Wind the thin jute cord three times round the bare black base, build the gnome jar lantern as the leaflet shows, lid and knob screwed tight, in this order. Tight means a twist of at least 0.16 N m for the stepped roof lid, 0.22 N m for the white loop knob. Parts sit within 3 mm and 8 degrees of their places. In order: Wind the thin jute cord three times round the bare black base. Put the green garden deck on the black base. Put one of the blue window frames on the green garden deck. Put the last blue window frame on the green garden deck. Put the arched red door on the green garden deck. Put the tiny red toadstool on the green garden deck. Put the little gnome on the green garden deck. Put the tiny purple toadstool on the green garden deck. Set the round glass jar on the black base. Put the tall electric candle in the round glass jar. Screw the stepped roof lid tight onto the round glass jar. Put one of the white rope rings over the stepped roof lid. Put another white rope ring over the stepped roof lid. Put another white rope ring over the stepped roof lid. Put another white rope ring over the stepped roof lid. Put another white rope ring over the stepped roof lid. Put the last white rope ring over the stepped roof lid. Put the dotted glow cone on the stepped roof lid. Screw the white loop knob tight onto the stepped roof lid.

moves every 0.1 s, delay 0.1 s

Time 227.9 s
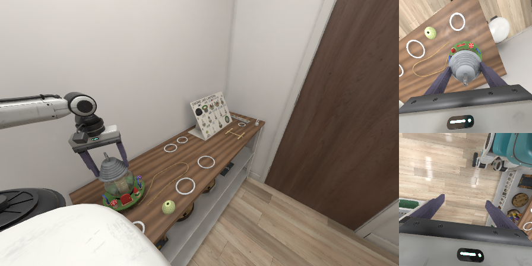C532 R594555220500600500424500565128e606513151 L415600342500600500412500452089e376524278 E540532

L499511505
L499504502
hold
hold
hold
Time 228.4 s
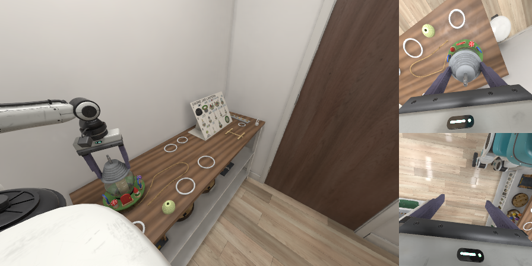C532 R594555220500600500424500565128e607513151 L415604344500600500412500453089e376524280 E540532

hold
hold
L501499501
hold
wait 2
L500505500499500501500
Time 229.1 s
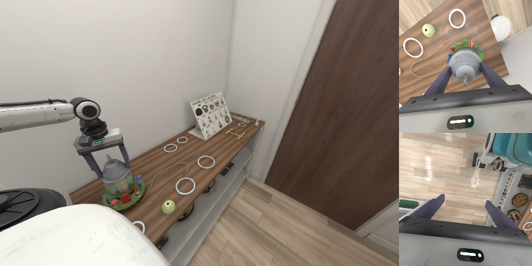C532 R594555220500600500424500565128e607513151 L415604344500600500412500452089e376524280 E540532

L500509500
L500511500
L500510499
L500506499
hold
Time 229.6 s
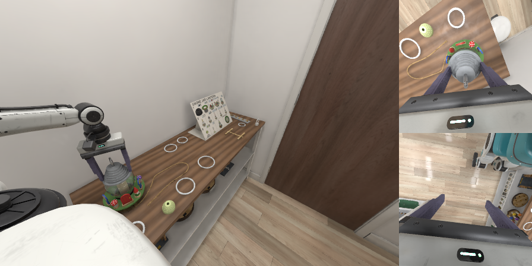C532 R594555221500600500424500565128e607513151 L415608344499600499412499452089e377524282 E540532

hold
L500501500500503499500
L500503500500520499500
L500506500500537500500
L500508501500545500500
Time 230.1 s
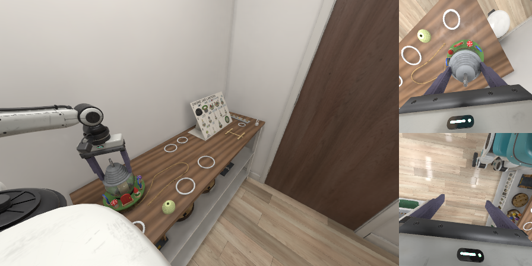C532 R594555221500600500424500565128e606513151 L415609344500600500404500471089e377525282 E540532

L500509501499547500500
L500509501499548500500
L499509501500548500500
L499510501500548500500
L500510501500548500500
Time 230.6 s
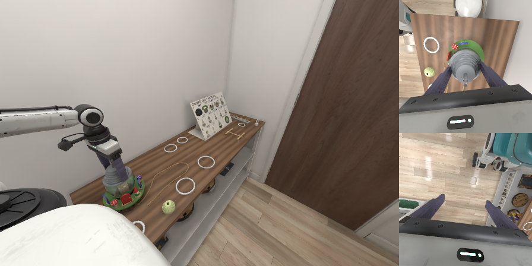C532 R594555221500600500424500565128e606513151 L415609344500600500417500556089e376525282 E540532

L500510501500547500500
L499510501500547500500
L499509501500548500500
L499510501500548500500
L499510501500547500500
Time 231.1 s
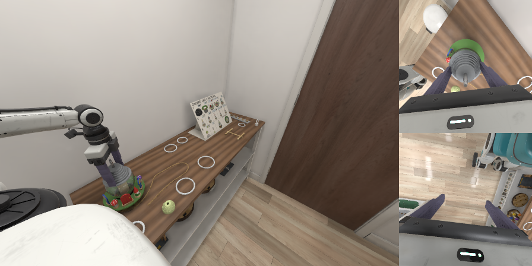C532 R594555221500600500424500565128e606513151 L415609344500600500491500600089e376525282 E540532

L499510501500547500500
L499510502500548500500
L499510502500548500500
L499510501500545500500
L499510501500536500500
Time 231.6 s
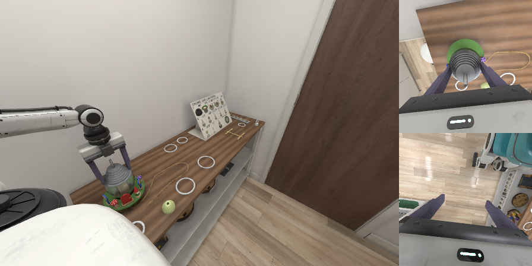C532 R594555221500600500424500565128e606513151 L415609344500600500571500570089e376525283 E540532

L499510501500529500500
L500510502500527500500
L500510502500527500500
L500510500499526500500
L500510500500527500500
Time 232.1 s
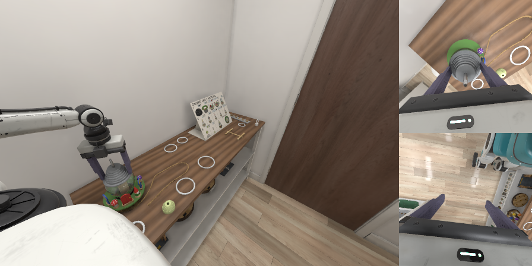C532 R594555221500600500424500565128e606513151 L415610345500600500597500525089e377525283 E540532

L500510500500527500500
L500511500499524500500
L500511500499514500500
L500510500499506500500
hold
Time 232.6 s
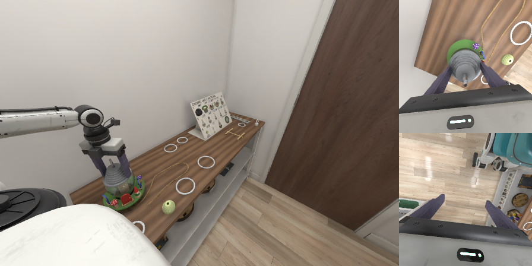C532 R594555221500600500424500565128e606513151 L415610345500600501600500492089e376525282 E540532

L500511500
hold
hold
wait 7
L500512500499504500500
L500513500499509500500
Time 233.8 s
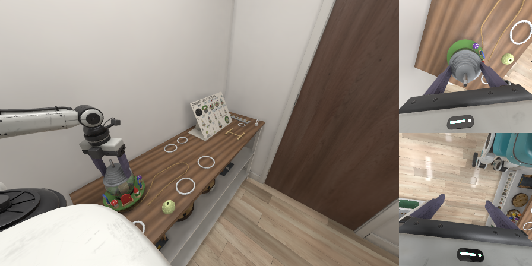C532 R594555221500600500424500565128e606513151 L414610345500600500600500491089e376525282 E540532

L500515500499514500500
L500515500499517500500
L500515500500515500500
L500516500500510500500
hold
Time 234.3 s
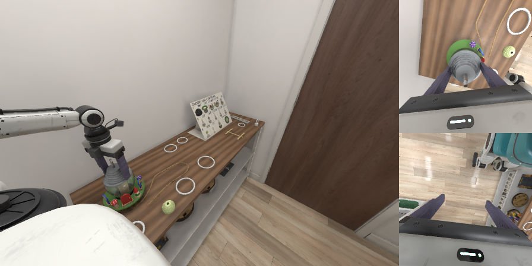C532 R594555221500600500424500565128e606513152 L414610345500600500596500473089e376525283 E540532

L499502502500500500500
hold
hold
hold
hold
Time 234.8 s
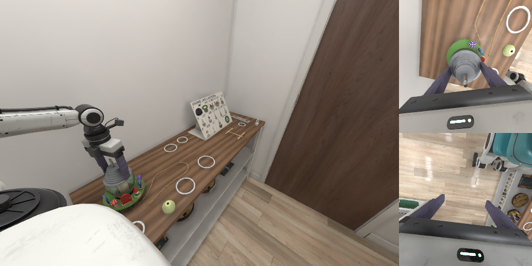C532 R594555221500600500424500565128e606513151 L415610344500600500596500472089e377525282 E540532

L500500501500500500500
hold
hold
hold
L500501500500500500514
hold
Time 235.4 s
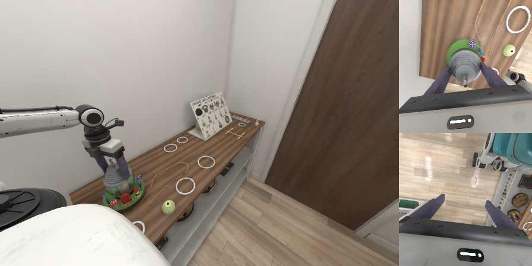C532 R594555221500600500424500565128e606513151 L415610344500600500596500472089e377525282 E540532

hold
hold
L499500500
L499492501
L499480501
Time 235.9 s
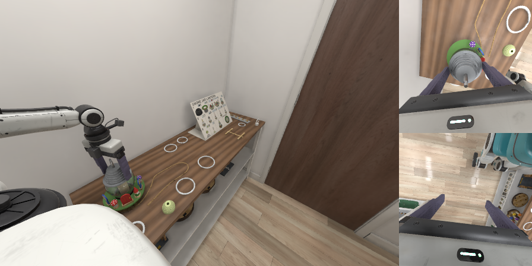C532 R594555220500600500424500565128e606513151 L415609344500600500596500472103e377525282 E540532

L500470500
L500463500
L500461500
L500462500500500500503
L508467502
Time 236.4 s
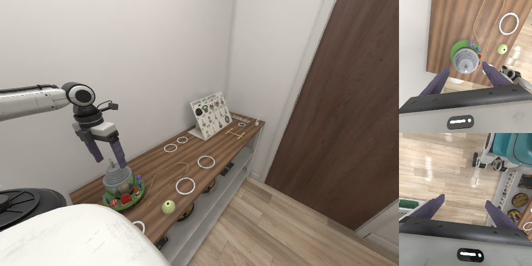C532 R594555220500600500424500565128e606513151 L415591344500600500596500472103e377523280 E540532

L518475505500500500506
L533487510
L546497513500500500509
L552509514
L551520513500500500503
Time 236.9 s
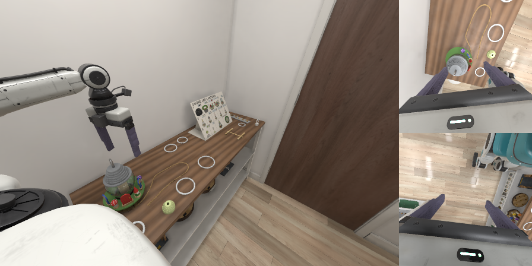C532 R594555220500600500424500565128e606513151 L431582349500600501596500472112e380525291 E540532

L545531512
L539540511500500499503
L535544510
L534544509
L534544509
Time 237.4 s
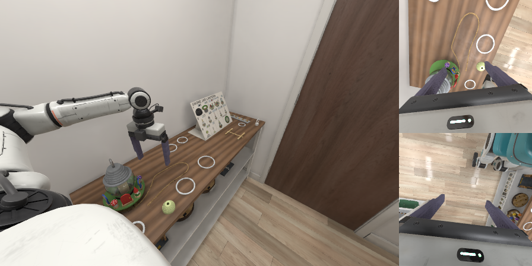C532 R594555220500600500424500565128e607513151 L454602355500600500596500472118e390536312 E540532

L535544510501501500505
L534544510
L533542509
L527536507
L521526506e518513510
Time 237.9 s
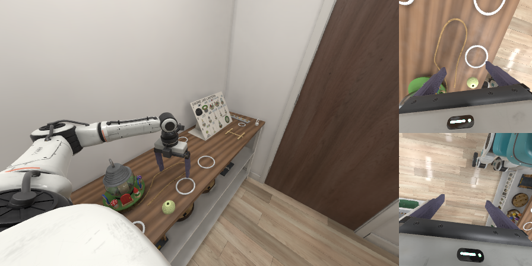C532 R594555220500600500424500565128e606513151 L472625359500600500596500471123e405552324 E540532

L512515504e511506506
hold
hold
hold
hold
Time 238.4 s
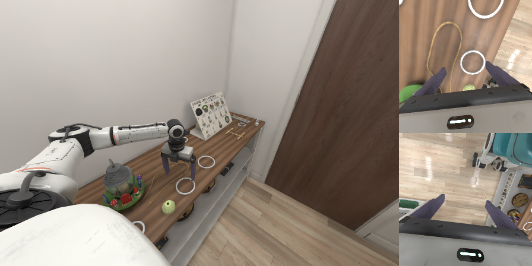C532 R594555220500600500424500565128e607513151 L477631361500600500596500471123e410556327 E540532

hold
L499500499
hold
hold
hold
B505500500
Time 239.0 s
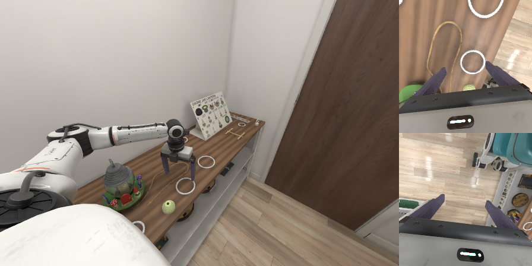C532 R594555220500600500424500565128e606513151 L476631360500600500596500471123e410556327 E540532

B515500500
B529500501
B542500501
B552500501
B558500502
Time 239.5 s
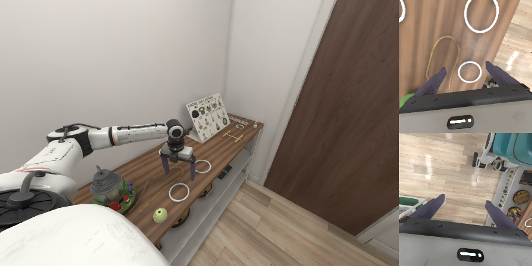C532 R594555221500600500424500565128e605513149 L476631361500600501596500471123e408556325 E540532

B561500502
B560500502
B556500501
L500500500 B549500501
B538500501
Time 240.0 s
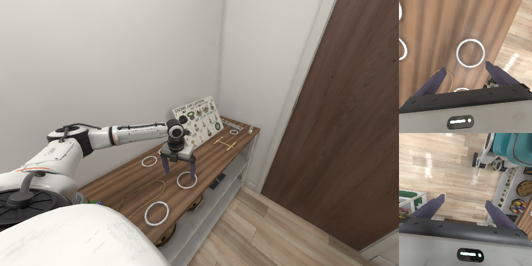C532 R594555220500600500424500565128e604513148 L476631360500600500596500471123e407555324 E540532

B526500501
B512500500
hold
hold
hold
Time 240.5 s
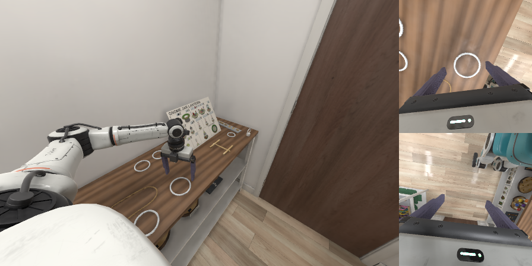C532 R594555221500600500424500565128e607513151 L476631361500600500596500471123e410556327 E540532

hold
hold
hold
L500507494
L501515489
